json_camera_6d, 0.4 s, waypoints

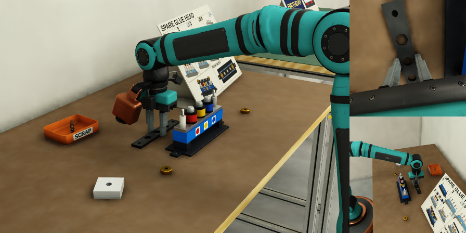R -51 38 1357, 1 92 38, 84 20 -50, 31. Camera 573, -1 -92 -39
{"arm": {"position": [-0.051, 0.038, 1.357], "rotation": [0.536, -0.329, 0.778, 0.844, 0.196, -0.499], "gripper": 0.031}}

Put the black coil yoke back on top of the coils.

{"arm": {"position": [-0.049, -0.010, 1.336], "rotation": [0.536, -0.329, 0.778, 0.844, 0.196, -0.498], "gripper": 0.000}}
